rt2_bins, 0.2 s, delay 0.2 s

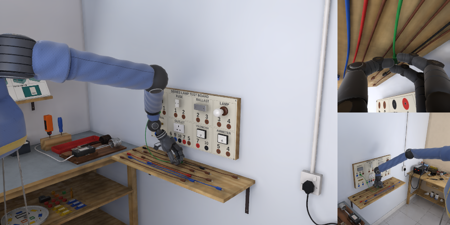R 936 -529 840, 21 -50 -84, 98 9 19, 0, tips 0 -10 158, 15 16 160, -15 1 157. Base. Camera -831 -1059 1577, 92 31 -24, 32 -95 -1

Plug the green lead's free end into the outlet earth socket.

0 128 128 129 128 128 128 255 128 127 128 128 129 128 128 129 129 128 128 128
